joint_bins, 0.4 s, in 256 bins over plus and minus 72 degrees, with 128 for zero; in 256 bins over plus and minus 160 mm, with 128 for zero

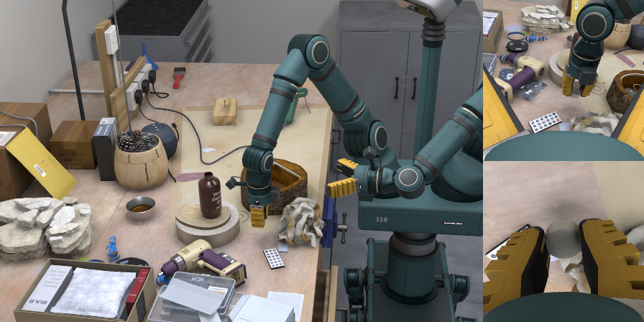R joints 26 10 -15 118 -19 41 -113, 359 -470 981, 0 0 -100, -100 7 0, 24. L joints -27 42 8 97 85 54 50, 462 -266 1193, -18 -98 -8, -98 18 0, 87. Torso joints 98. Camera 1993 -215 2120, -85 -16 -50, -16 99 -4

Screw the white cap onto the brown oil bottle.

127 115 130 114 130 156 116 24 120 141 135 127 143 116 112 254 128
